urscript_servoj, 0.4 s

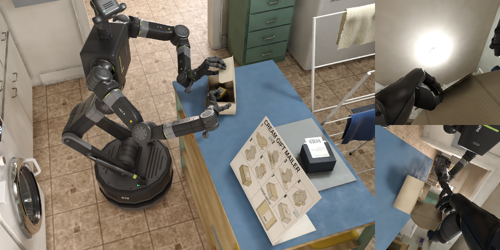R joints 58 36 -24 65 117 -87 -147, 596 -204 174, 66 69 -31, -72 69 -1, 59, tips 15 10 125, 21 84 126, 4 84 125, -12 85 122, -27 84 111. L joints 74 17 -101 95 -55 -92 106, 586 0 204, 100 1 -4, -4 0 -100, 1, tips 15 -37 124, 21 -52 125, 5 -53 125, -13 -52 122, -28 -59 109. Torso joints 276. Base. Camera 622 -1512 1412, -10 67 -73, 99 11 -4
servoj([1.0176, 0.6233, -0.4246, 1.1309, 2.0370, -1.5232, -2.5620]) # right
rq_move(98) # right
set_thumb([0.015, 0.010, 0.125]) # right
set_index([0.021, 0.084, 0.126]) # right
set_middle([0.004, 0.084, 0.125]) # right
set_ring([-0.012, 0.085, 0.122]) # right
set_little([-0.027, 0.084, 0.111]) # right
servoj([1.2965, 0.2989, -1.7578, 1.6502, -0.9618, -1.5979, 1.8484]) # left
rq_move(254) # left
set_thumb([0.015, -0.037, 0.124]) # left
set_index([0.021, -0.052, 0.125]) # left
set_middle([0.005, -0.053, 0.125]) # left
set_ring([-0.013, -0.052, 0.122]) # left
set_little([-0.028, -0.059, 0.109]) # left
set_torso([0.276])
set_base([0.000, 0.000, 0.0000])

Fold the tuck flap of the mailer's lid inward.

servoj([1.0201, 0.6221, -0.4247, 1.1271, 2.0372, -1.5246, -2.5626]) # right
set_ring([-0.012, 0.085, 0.121]) # right
set_little([-0.028, 0.087, 0.110]) # right
servoj([1.2578, 0.2652, -1.7838, 1.5310, -1.0498, -1.6114, 1.9354]) # left
rq_move(255) # left
set_thumb([0.016, -0.050, 0.118]) # left
set_index([0.020, -0.046, 0.122]) # left
set_middle([0.005, -0.049, 0.123]) # left
set_ring([-0.012, -0.049, 0.121]) # left
set_base([0.000, 0.000, -0.0003])
